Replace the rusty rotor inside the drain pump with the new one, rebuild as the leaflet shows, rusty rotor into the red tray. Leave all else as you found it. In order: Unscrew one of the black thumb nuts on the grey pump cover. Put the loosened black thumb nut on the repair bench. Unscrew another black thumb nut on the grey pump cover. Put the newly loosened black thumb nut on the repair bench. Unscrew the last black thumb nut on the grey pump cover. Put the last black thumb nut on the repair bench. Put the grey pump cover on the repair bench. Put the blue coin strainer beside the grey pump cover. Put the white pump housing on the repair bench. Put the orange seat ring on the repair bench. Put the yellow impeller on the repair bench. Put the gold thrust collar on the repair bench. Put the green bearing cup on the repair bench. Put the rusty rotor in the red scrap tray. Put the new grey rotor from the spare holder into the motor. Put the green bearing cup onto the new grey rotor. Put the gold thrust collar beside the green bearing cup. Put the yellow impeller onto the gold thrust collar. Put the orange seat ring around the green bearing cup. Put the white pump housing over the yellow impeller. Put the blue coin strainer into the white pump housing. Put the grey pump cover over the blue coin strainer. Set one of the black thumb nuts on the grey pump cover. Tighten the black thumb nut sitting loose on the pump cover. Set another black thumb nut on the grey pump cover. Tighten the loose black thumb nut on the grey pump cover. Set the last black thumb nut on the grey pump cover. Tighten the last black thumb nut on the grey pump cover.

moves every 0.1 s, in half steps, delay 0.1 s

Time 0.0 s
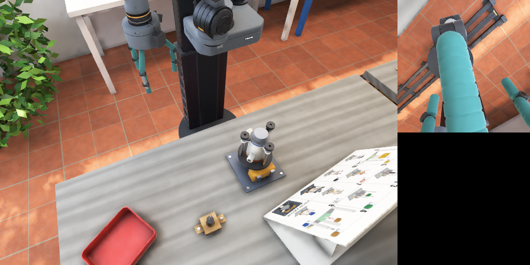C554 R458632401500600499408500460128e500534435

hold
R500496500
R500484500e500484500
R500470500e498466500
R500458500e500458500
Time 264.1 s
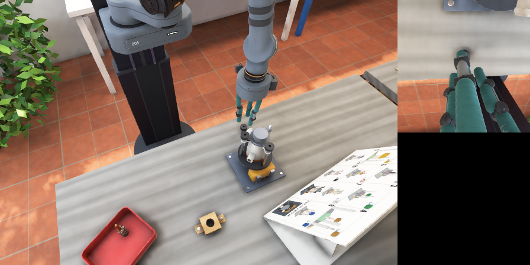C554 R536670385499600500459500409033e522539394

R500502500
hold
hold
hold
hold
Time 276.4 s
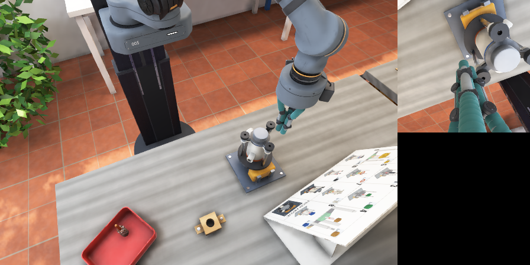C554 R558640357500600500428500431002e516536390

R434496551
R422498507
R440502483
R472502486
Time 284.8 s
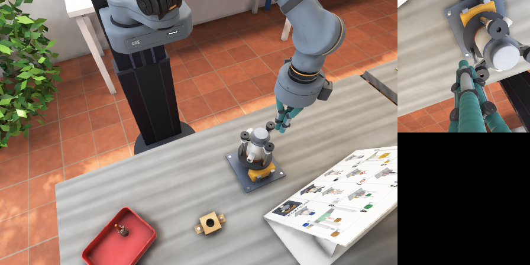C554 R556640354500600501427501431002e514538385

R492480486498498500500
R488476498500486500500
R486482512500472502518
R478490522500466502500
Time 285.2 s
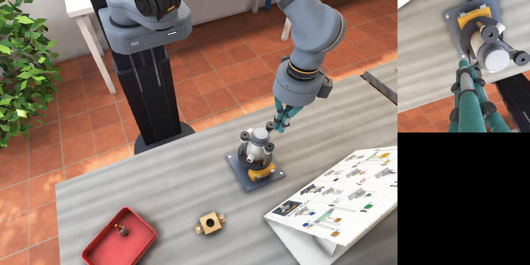C554 R552635354500600500438500422006e512534386

R470498526500466500500
R476502516500468500500
R492502506502470502515
R500504502502482502500
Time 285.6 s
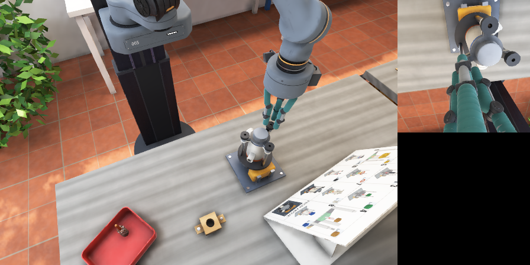C554 R548635357500600500456500410024e509530388

R502504500
R500500500500500500500
R500500500
R500510500
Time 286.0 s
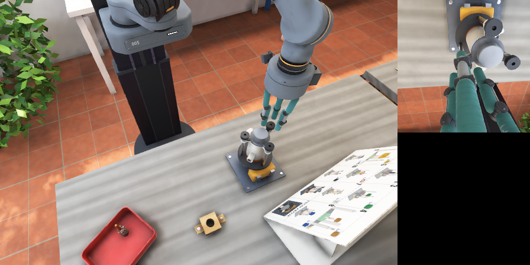C554 R549636357500600500459500409032e509531387

R500518500
R500518500
R500512500
hold
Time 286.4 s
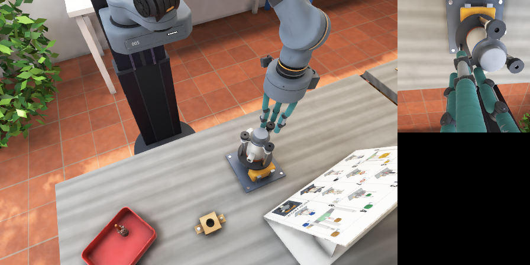C554 R549639357500600500458500409032e510532387

R500502500
hold
R500500500500500500486
hold
R500500500
hold
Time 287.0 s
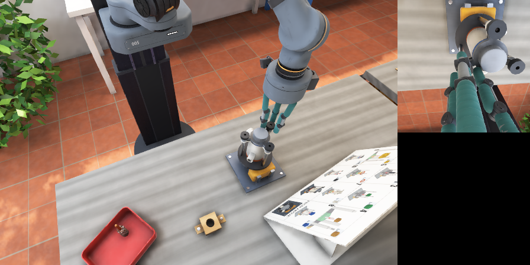C554 R549640357500600500458500409025e510532387

hold
hold
R502500500500524500500
R502500500500568500500
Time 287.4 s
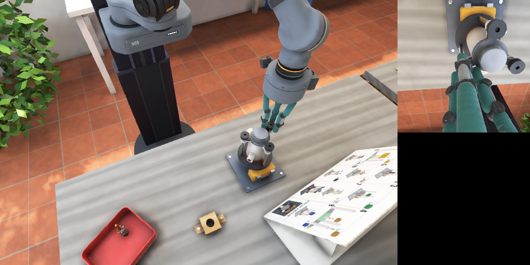C554 R549640357500600500456500410024e510532387

R502500500500598500500
R500500500498606500500
R500500500498584500500e508498512
R500500500500542500500
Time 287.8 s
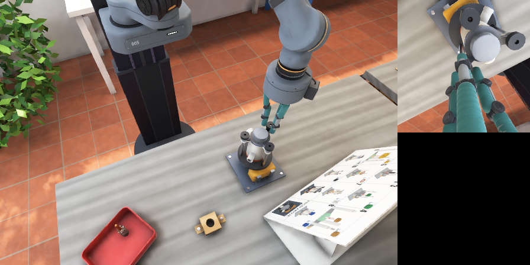C554 R549640357500600500409500457024e512532388

R500500500500514500500
hold
hold
hold
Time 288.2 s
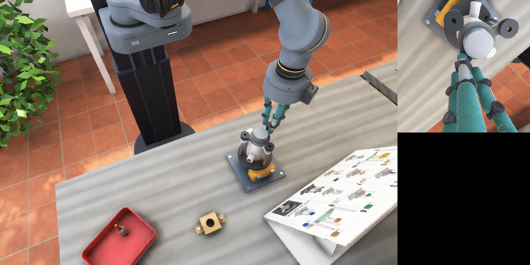C554 R549640357500600500405500468024e512532388

hold
R500500502
hold
hold
R500500502500502500510
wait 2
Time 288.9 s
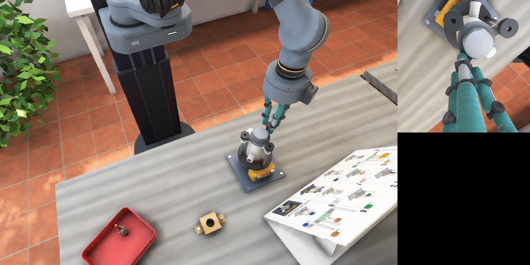C554 R549640357500600500405500468033e512532388

hold
R500482500
R500454498
R490434508
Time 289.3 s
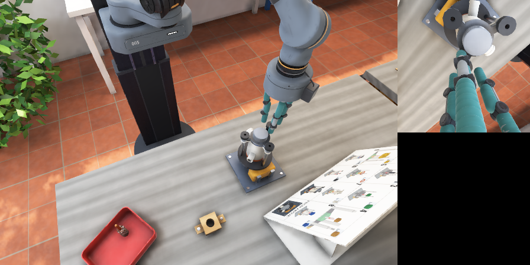C554 R549635357500600500405500468034e510530390

R472426526
R454436542500500500540
R437458559500500500540
R427478567502500502540
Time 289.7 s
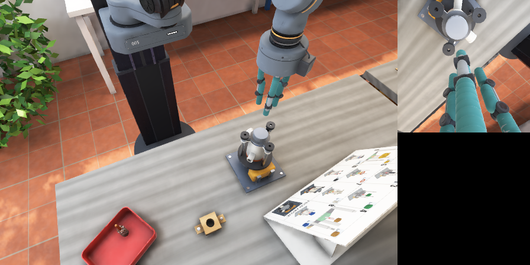C554 R539622365501600499405501468041e500518399

R425486571502500502540
R433492563502500502540
R444494552502500502540
R462498534502500504540
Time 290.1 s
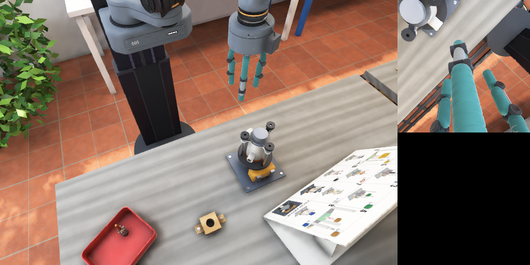C554 R525619379501600499405501468075e488510410

R484500514502500504540
R498502502502500502540
R502502500502500502535
R500500500
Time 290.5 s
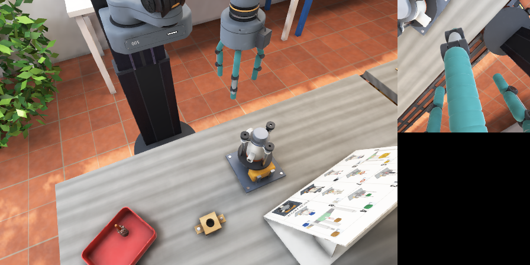C554 R523619381500600500405500469111e487509411

hold
hold
hold
hold
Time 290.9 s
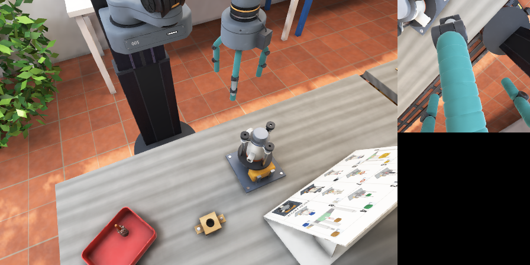C554 R523619381500600500405500468128e488509411

hold
hold
hold
hold
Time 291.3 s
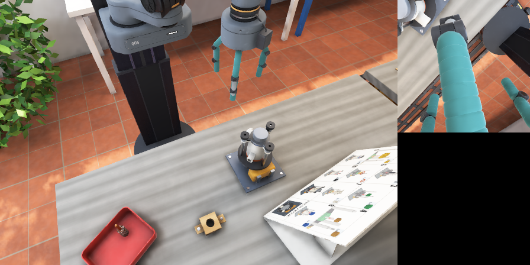C554 R523619381500600500405500468128e488509411

hold
hold
hold
hold
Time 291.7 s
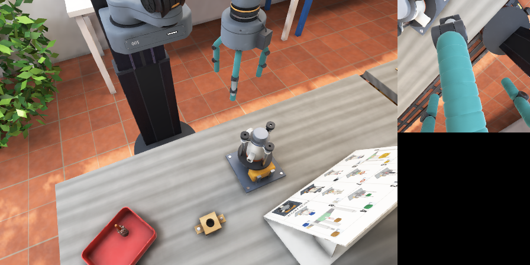C554 R523619381500600500405500468128e488509411

done
